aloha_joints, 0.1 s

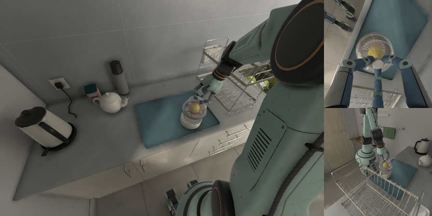R joints 30 10 108 24 59 -41, 396 -149 214, 11 25 -96, 99 -5 10, 22, tips 0 -19 146, 17 10 146, -17 10 146. Torso joints 271. Base. Camera 45 185 675, 60 -21 -77, -33 -95 0
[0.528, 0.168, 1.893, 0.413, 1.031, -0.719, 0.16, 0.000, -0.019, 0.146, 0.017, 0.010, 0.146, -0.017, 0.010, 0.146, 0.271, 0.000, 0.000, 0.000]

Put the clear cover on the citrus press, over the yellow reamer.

[0.487, 0.165, 1.892, 0.354, 1.010, -0.648, 0.05, 0.000, -0.003, 0.138, -0.001, -0.004, 0.134, -0.001, 0.000, 0.137, 0.271, 0.000, 0.000, 0.000]
